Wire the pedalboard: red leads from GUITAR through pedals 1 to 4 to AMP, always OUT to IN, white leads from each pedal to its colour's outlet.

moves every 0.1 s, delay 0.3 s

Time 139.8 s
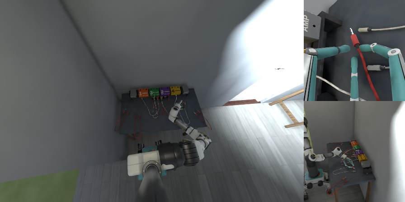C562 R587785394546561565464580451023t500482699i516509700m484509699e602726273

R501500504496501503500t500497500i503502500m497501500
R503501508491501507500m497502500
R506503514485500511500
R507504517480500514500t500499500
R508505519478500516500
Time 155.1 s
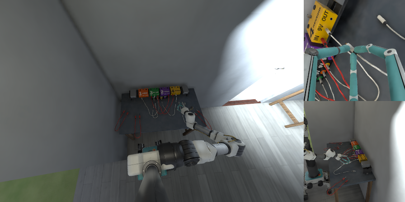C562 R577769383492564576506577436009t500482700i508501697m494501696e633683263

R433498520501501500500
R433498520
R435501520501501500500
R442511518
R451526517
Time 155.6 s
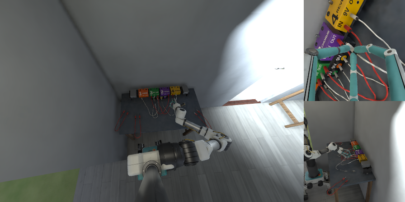C562 R549764392493564577505577436009t500482700i508501697m494501696e620707273

R469543513
R486554510e472527497
R502550509
R511539508
R518524509
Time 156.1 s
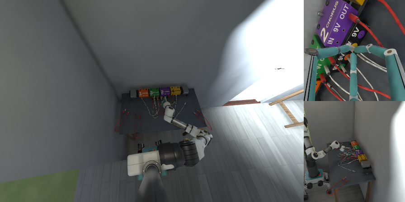C562 R534780399494564577505577436009t500482700i508501697m494501696e602724280

R520513508
R515504505
hold
R501499500
hold
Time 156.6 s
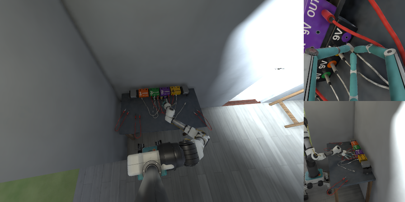C562 R540789403493564577505577437009t500482700i508501697m494501696e601726279

hold
R500499502500502500500
R500499505500503500500
R500499507
R499498507
R499498506
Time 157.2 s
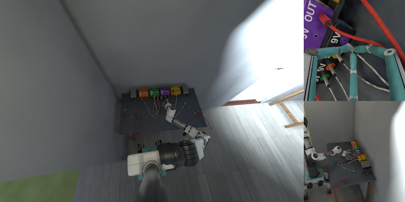C562 R541790404495564577504577436009t500482700i508501697m494501696e600726279

R499497506
hold
R499497503
hold
hold
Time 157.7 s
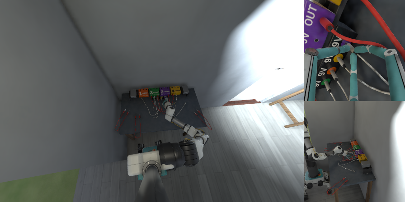C562 R541790407496564577503577436010t500482700i508502697m494502696e599726281

R499497504
R498496507
R498495509
R499495510
R499495511
R499494512i487492495m512493496
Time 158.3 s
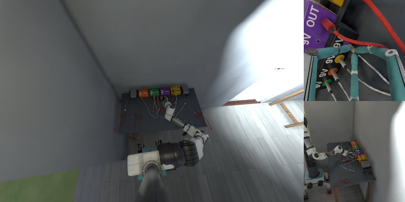C562 R541789408495564577503577436012t500482700i508506697m494505697e599726283

Rm512492495
Ri487491495m512492496
Ri487493495m512494496
hold
hold
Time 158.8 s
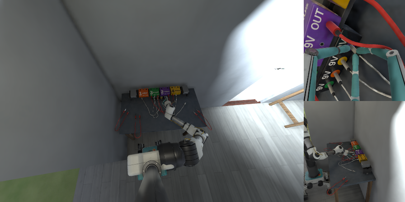C562 R541788410496564576503576436013t500482700i508507697m494507697e598726285

R500498503i507501502m490501503
R500497500i508501503m488501504
R499494496i509500503m487501504
R497491489i506500502m497501501
R491483484i503500500m502500499
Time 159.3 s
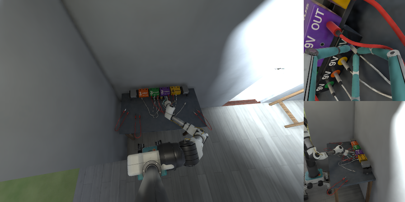C562 R541788410495564577503577436021t500482700i513509699m486508699e598726284

R484476483
R477469485i499499499
R477462487500501499500i498499500e498500503
R493455490499504500500i497499500
R514452491498507500500
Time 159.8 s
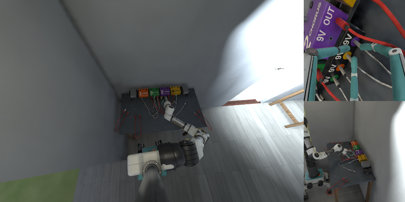C562 R536780405495564577503577436025t500482700i519509700m484509700e600725283

R539464491497512500500i498500499
R555481489497516500500
R564494488497519500500
R566498487498519500500
R566499487499520499500e519487482
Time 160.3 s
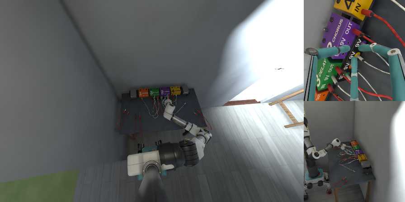C562 R546764400505566575494575434023t500482700i515508699m484509700e606720282

R566499488500520499500e517489482
R566499488501520498500
R566500488501520498500
R563507488502519498500
R556517490503517498500
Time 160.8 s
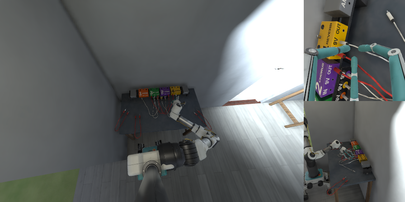C562 R580764394530567568473574439023t500482700i515508699m484509700e614714275

R538536492502512498500
R519551495
R505551498
R499540499
R498522499501500500500
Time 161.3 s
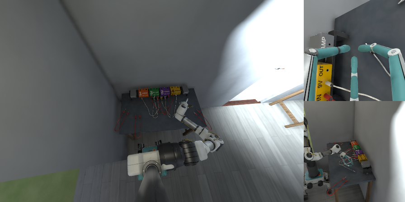C562 R600778391544565563464576447023t500482700i515508699m484509700e615715269

hold
hold
R499499499
hold
R499499499500501500500
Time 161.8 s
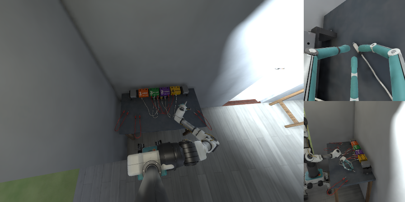C562 R600787391544564563464577447023t500482700i515508699m484509700e611719269

R499503502500504500500
R499508505500508500500
R500512507500511500500
R499513507500511500500
R499512505500508500500
R499510502500505500500
R500506500
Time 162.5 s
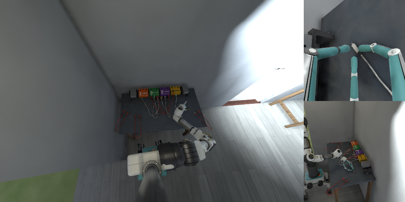C562 R600790392550564558459577451023t500482700i515508699m484509700e604725273

hold
Rm500503501
Ri501504501m500504501
Ri501504502m500505501
Ri486494498m515495498
